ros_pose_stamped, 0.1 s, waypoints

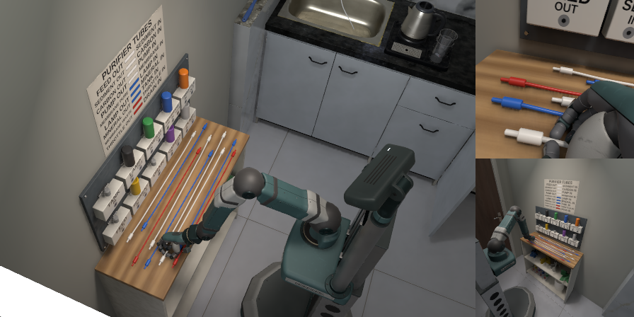R 586 236 797, 12 50 -86, 97 -24 0, 0, tips 18 37 106, 19 55 108, 6 43 74. Base. Camera 115 889 2517, 18 -57 -80, -92 -38 6
pose: {position: {x: 0.5863, y: 0.2355, z: 0.7967}, orientation: {x: -0.757, y: -0.596, z: -0.211, w: 0.164}}
gripper: {position: 0.0000}
thumb: {thumb_x: 0.0181, thumb_y: 0.0366, thumb_z: 0.1063}
index: {index_x: 0.0187, index_y: 0.0553, index_z: 0.1080}
middle: {middle_x: 0.0062, middle_y: 0.0434, middle_z: 0.0741}
base: {forward: 0.0000, left: 0.0000, turn_left: 0.000}

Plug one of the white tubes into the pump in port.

pose: {position: {x: 0.5857, y: 0.2359, z: 0.7947}, orientation: {x: -0.757, y: -0.596, z: -0.210, w: 0.165}}
thumb: {thumb_x: 0.0176, thumb_y: 0.0391, thumb_z: 0.1049}
index: {index_x: 0.0193, index_y: 0.0506, index_z: 0.1075}
middle: {middle_x: 0.0060, middle_y: 0.0431, middle_z: 0.0739}
base: {forward: -0.0009, left: 0.0000, turn_left: 0.000}
